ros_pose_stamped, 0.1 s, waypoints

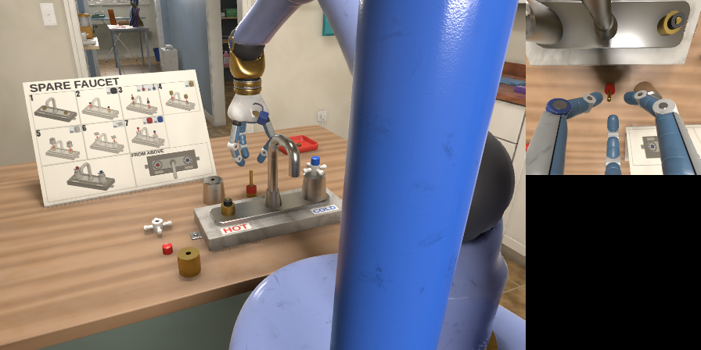R 628 -23 951, 0 0 -100, 51 86 0, 37, tips 0 -26 146, 23 13 147, -23 13 147. Base. Camera -179 263 1290, 85 -34 -41, -37 -93 -1
pose: {position: {x: 0.6284, y: -0.0234, z: 0.9508}, orientation: {x: -0.263, y: -0.965, z: -0.002, w: 0.003}}
gripper: {position: 0.0366}
thumb: {thumb_x: 0.0000, thumb_y: -0.0262, thumb_z: 0.1462}
index: {index_x: 0.0226, index_y: 0.0133, index_z: 0.1470}
middle: {middle_x: -0.0231, middle_y: 0.0128, middle_z: 0.1468}
base: {forward: 0.0000, left: 0.0000, turn_left: 0.000}

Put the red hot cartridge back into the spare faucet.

pose: {position: {x: 0.6386, y: -0.0314, z: 0.9415}, orientation: {x: -0.261, y: -0.965, z: 0.001, w: -0.002}}
gripper: {position: 0.0364}
thumb: {thumb_x: 0.0000, thumb_y: -0.0263, thumb_z: 0.1462}
index: {index_x: 0.0227, index_y: 0.0135, index_z: 0.1469}
middle: {middle_x: -0.0232, middle_y: 0.0129, middle_z: 0.1467}
base: {forward: 0.0001, left: 0.0003, turn_left: 0.000}
